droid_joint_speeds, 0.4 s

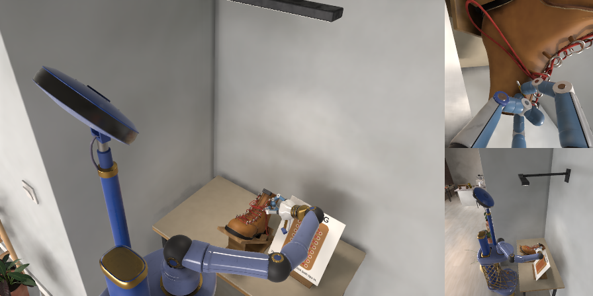R joints 70 88 85 79 -25 71 -104, 573 -66 1012, 15 88 -46, -25 48 84, 19, tips 0 27 99, 11 6 132, -11 6 132. Torso joints 581. Base. Camera -517 -618 2174, 65 50 -57, 62 -79 2

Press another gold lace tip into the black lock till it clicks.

[0.00, 0.00, 0.00, 0.00, 0.00, 0.00, 0.00, 0.87, 0.000, 0.002, 0.000, 0.000, 0.000, 0.000, 0.000, 0.000, 0.000, 0.000, 0.000, 0.000, 0.000]
